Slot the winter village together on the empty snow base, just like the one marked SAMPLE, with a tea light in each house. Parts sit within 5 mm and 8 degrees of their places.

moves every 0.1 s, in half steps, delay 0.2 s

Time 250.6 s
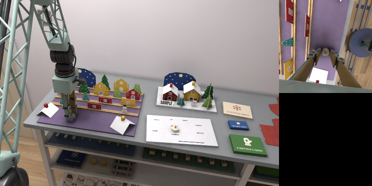C535 R423705490500600500485500401035e420515437

R500500500500500500490
R500500500500500500490
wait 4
R502480499
R504458499
R513432498
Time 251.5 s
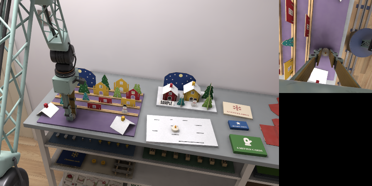C535 R423705490500600500485500401034e420515437

R529422498
R556426495
R582444496
R601472494
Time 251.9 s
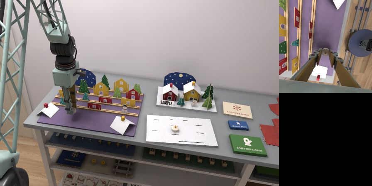C535 R426693490500600501486501401034e422508427

R608488491
R611500491
R611502491
R612502493
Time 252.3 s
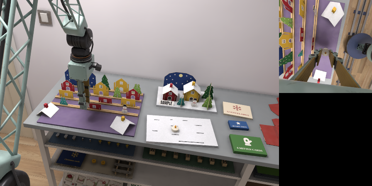C535 R445685488498600500486500401034e433505420

R611502491
R611502491
R611502491
R611502491
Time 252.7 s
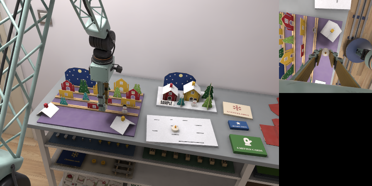C535 R468685487498600500485500401034e446506419

R611504491
R611504491
R611502491
R612502493
